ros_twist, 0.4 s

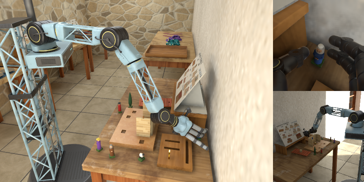R 933 -408 57, 85 12 -51, 15 -99 3, 38, tips 0 -32 176, 30 29 178, 0 29 178, -30 122 159. Camera 485 -1308 789, 9 89 -45, 99 -11 -2

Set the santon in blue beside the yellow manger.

twist: {linear: {x: 0.003, y: 0.000, z: -0.002}, angular: {x: 0.00, y: 0.00, z: 0.00}}
gripper: {position: 0.031}
thumb: {thumb_x: 0.000, thumb_y: 0.014, thumb_z: 0.000}
index: {index_x: 0.000, index_y: -0.012, index_z: -0.001}
middle: {middle_x: 0.000, middle_y: -0.014, middle_z: 0.000}
ring: {ring_x: 0.000, ring_y: -0.003, ring_z: 0.003}
